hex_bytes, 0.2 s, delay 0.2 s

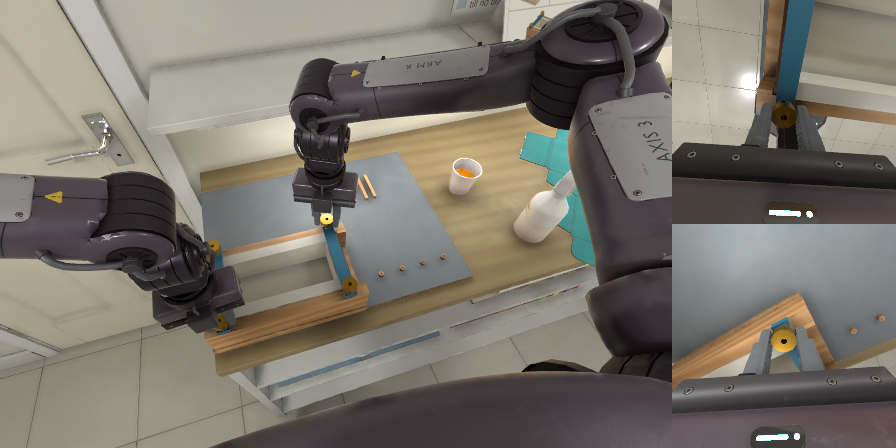R -18 534 399, 0 100 0, 99 0 -14, 26. L -193 534 189, 0 100 0, 94 0 34, 26. Base. Head -16 54. Camera 655, 0 81 59, 100 0 0

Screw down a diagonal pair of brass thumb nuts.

800800800802802D01FFF803800805802803D0EFFF800800800800800
